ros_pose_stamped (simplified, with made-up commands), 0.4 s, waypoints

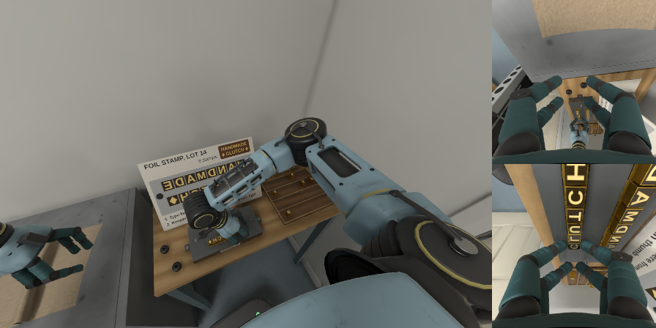R 344 -139 903, -4 -47 -88, 100 -9 0, 17, tips 18 -17 131, 19 17 131, -19 10 129, -19 -9 129. L 421 265 1018, -8 -28 -96, 96 -27 0, 33, tips 19 25 131, 19 -24 131, -19 -24 131, -19 24 131. Base. Head -28 45. Camera 125 -37 1453, 62 -34 -71, -48 -88 0
right_pose: {position: {x: 0.3440, y: -0.1388, z: 0.9033}, orientation: {x: 0.715, y: 0.656, z: -0.179, w: 0.163}}
right_gripper: {position: 0.0169}
right_thumb: {thumb_x: 0.0185, thumb_y: -0.0166, thumb_z: 0.1306}
right_index: {index_x: 0.0186, index_y: 0.0165, index_z: 0.1306}
right_middle: {middle_x: -0.0186, middle_y: 0.0101, middle_z: 0.1285}
right_ring: {ring_x: -0.0186, ring_y: -0.0094, ring_z: 0.1289}
left_pose: {position: {x: 0.4207, y: 0.2645, z: 1.0182}, orientation: {x: 0.789, y: 0.596, z: -0.119, w: 0.089}}
left_gripper: {position: 0.0330}
left_thumb: {thumb_x: 0.0186, thumb_y: 0.0247, thumb_z: 0.1313}
left_index: {index_x: 0.0186, index_y: -0.0245, index_z: 0.1312}
left_middle: {middle_x: -0.0186, middle_y: -0.0244, middle_z: 0.1312}
left_ring: {ring_x: -0.0186, ring_y: 0.0241, ring_z: 0.1312}
base: {forward: 0.0000, left: 0.0000, turn_left: 0.000}
head: {pan: -0.497, tilt: 0.785}

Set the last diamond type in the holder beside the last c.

right_pose: {position: {x: 0.3682, y: -0.2078, z: 0.9332}, orientation: {x: 0.729, y: 0.641, z: -0.182, w: 0.159}}
right_gripper: {position: 0.0200}
right_thumb: {thumb_x: 0.0186, thumb_y: -0.0174, thumb_z: 0.1307}
right_index: {index_x: 0.0186, index_y: 0.0181, index_z: 0.1306}
right_middle: {middle_x: -0.0186, middle_y: 0.0173, middle_z: 0.1306}
right_ring: {ring_x: -0.0186, ring_y: -0.0172, ring_z: 0.1309}
left_pose: {position: {x: 0.4206, y: 0.2649, z: 1.0185}, orientation: {x: 0.789, y: 0.596, z: -0.118, w: 0.089}}
left_gripper: {position: 0.0329}
left_thumb: {thumb_x: 0.0186, thumb_y: 0.0241, thumb_z: 0.1309}
left_index: {index_x: 0.0186, index_y: -0.0240, index_z: 0.1315}
left_middle: {middle_x: -0.0186, middle_y: -0.0240, middle_z: 0.1315}
left_ring: {ring_x: -0.0186, ring_y: 0.0241, ring_z: 0.1314}
